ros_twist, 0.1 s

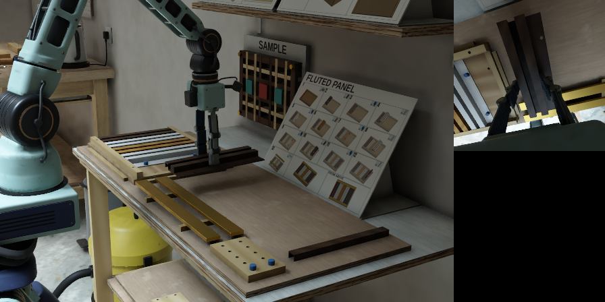R 477 50 957, 3 -1 -100, -1 -100 1, 53. Base. Camera -220 -1288 1418, 47 83 -29, 87 -49 0

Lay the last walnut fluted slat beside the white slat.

twist: {linear: {x: -0.042, y: 0.219, z: 0.002}, angular: {x: -0.01, y: -0.04, z: 0.04}}
gripper: {position: 0.040}
cmd_vel: {linear: {x: 0.000, y: 0.000}, angular: {z: 0.00}}
